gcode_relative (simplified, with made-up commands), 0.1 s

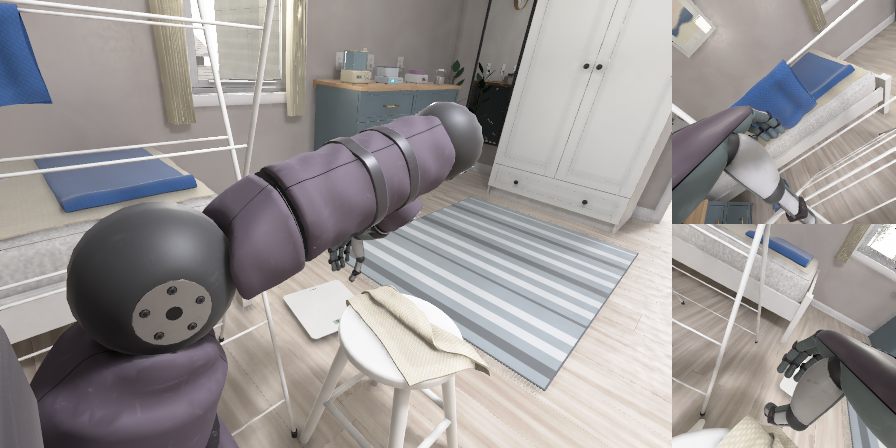R 353 -700 502, 0 21 -98, 100 0 0, 47, tips 15 11 140, 21 73 140, 4 73 140, -13 74 136, -27 76 121. L 536 -101 1007, 0 0 -100, -100 0 0, 114, tips 15 24 137, 21 -109 141, 4 -109 140, -13 -110 136, -28 -111 118. Camera -192 -141 1024, 65 -62 -44, -66 -75 6

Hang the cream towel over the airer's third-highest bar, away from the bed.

T1 G91 G1 X-15.4 Y0.1 Z7.4 A0.0 B0.0 C0.0 S47.8
